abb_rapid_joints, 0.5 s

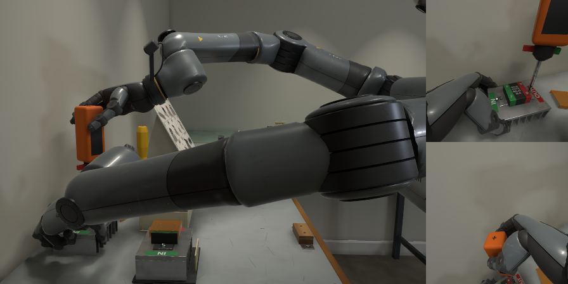R joints 111 41 -97 72 -116 43 -47, 749 58 1082, 50 65 -57, 80 -60 1, 35, tips 14 17 123, 25 69 125, 6 70 125, -15 71 121. L joints 74 57 -84 65 -66 26 -152, 737 131 876, 6 -57 -82, -99 -11 1, 69, tips 16 -5 124, 28 -91 125, 6 -90 124, -14 -43 57. Torso joints 556. Base. Camera 418 770 1160, 11 -98 -15, -99 -11 1
T_ROB_R: MoveAbsJ [111.1,40.6,-96.7,71.6,-115.7,42.7,-46.9], vmax, fine, tool0;
T_ROB_R: g_MoveTo 35.5;
T_ROB_R: Set_thumb [14.4,17.3,123.0];
T_ROB_R: Set_index [25.5,68.7,124.9];
T_ROB_R: Set_middle [5.6,69.9,124.6];
T_ROB_R: Set_ring [-14.8,71.3,121.5];
T_ROB_L: MoveAbsJ [73.9,57.0,-84.3,64.7,-65.8,26.2,-152.3], vmax, fine, tool0;
T_ROB_L: g_MoveTo 68.7;
T_ROB_L: Set_thumb [16.0,-5.1,123.7];
T_ROB_L: Set_index [27.6,-91.2,124.7];
T_ROB_L: Set_middle [5.6,-89.6,124.3];
T_ROB_L: Set_ring [-13.6,-43.2,56.7];
Set_torso [555.9];
Set_base [0.0,0.0,0.0];

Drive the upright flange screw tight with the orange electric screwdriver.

T_ROB_R: MoveAbsJ [111.3,39.9,-97.0,70.7,-116.1,43.6,-47.0], vmax, fine, tool0;
T_ROB_R: g_MoveTo 20.7;
T_ROB_R: Set_thumb [18.4,56.3,111.0];
T_ROB_R: Set_index [23.5,46.9,117.7];
T_ROB_R: Set_middle [5.6,55.3,118.5];
T_ROB_R: Set_ring [-14.6,63.8,119.2];
T_ROB_L: MoveAbsJ [74.0,57.0,-84.5,64.7,-65.9,26.2,-151.8], vmax, fine, tool0;
T_ROB_L: g_MoveTo 53.3;
T_ROB_L: Set_thumb [19.5,-42.4,118.7];
T_ROB_L: Set_index [26.7,-72.2,124.1];
T_ROB_L: Set_middle [5.6,-68.7,120.4];
T_ROB_L: Set_ring [-13.5,-42.8,56.7];
